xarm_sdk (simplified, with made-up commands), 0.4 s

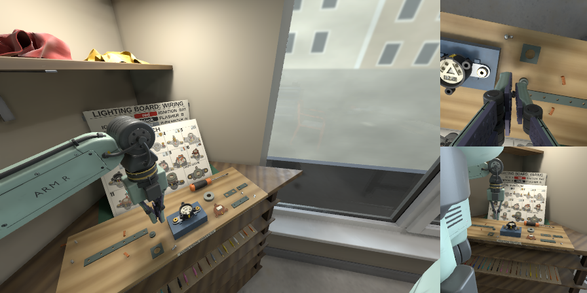R 563 -20 121, 0 0 -100, -28 96 0, 4. Base. Camera 236 -44 484, 77 -43 -47, -48 -87 0
arm.set_servo_cartesian([562.6, -19.7, 120.6, 179.9, 0.0, -163.8])
arm.set_gripper_position(26)
base.move(0.0, 0.0, 0.0)

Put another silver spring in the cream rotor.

arm.set_servo_cartesian([566.0, -90.9, 118.1, 180.0, 0.2, -193.0])
arm.set_gripper_position(30)
base.move(-0.1, 0.1, 0.0)
